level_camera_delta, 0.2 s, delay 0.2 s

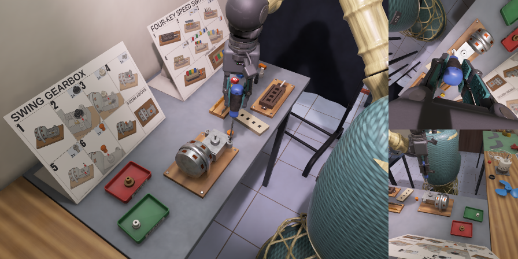R 111 507 615, 1 100 0, -99 1 14, 31. Camera 761, 0 72 70, 100 0 0

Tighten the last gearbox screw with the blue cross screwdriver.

R499499502499396499469
